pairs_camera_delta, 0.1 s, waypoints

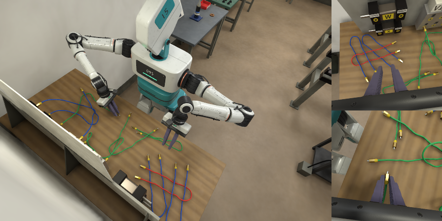R -330 17 1215, 20 67 71, -43 72 -55, 15. L 8 172 925, -29 76 58, -83 -50 25, 26. Base. Camera 1095, 9 -57 -82

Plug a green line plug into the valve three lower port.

R: position x=-2 y=-5 z=-39 rotation rx=-0.3 ry=+4.7 rz=+7.0 grip=-15 | L: position x=+0 y=+0 z=+1 rotation rx=-0.1 ry=+0.3 rz=+0.1 | base forward=+0 left=+0 turn_left=+0.0
